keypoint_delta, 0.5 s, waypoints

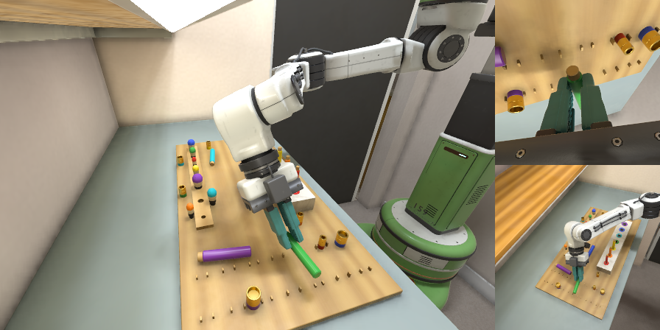R 77 304 270, 39 84 -38, 88 -22 41, 14. Camera 1293, 1 51 86, 100 -1 0

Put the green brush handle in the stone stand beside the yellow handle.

R473474579540488512513480480
